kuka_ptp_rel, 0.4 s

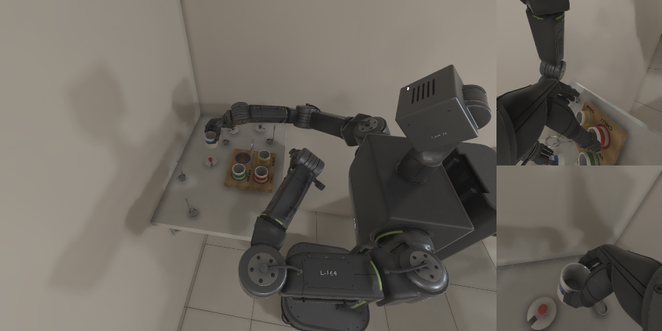R joints 54 48 -44 91 33 -74 82, 656 -316 107, 32 28 -90, 72 -69 4, 48, tips 13 10 104, 18 70 105, 3 70 105, -10 65 102, -23 66 92. L joints 91 14 -83 127 71 -57 1, 311 -137 172, 37 -17 -92, 35 94 -3, 81, tips 12 8 104, 18 -87 105, 3 -87 105, -10 -87 102, -23 -85 87. Torso joints 698. Camera 387 398 804, 9 -64 -77, -99 -15 1

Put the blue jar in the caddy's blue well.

R: PTP_REL {A1 -12.21, A2 15.91, A3 3.81, A4 21.89, A5 6.97, A6 5.89, A7 2.11}
R: GRIP(32.8)
L: PTP_REL {A1 -0.04, A2 0.07, A3 -0.02, A4 -0.04, A5 0.04, A6 0.06, A7 -0.11}
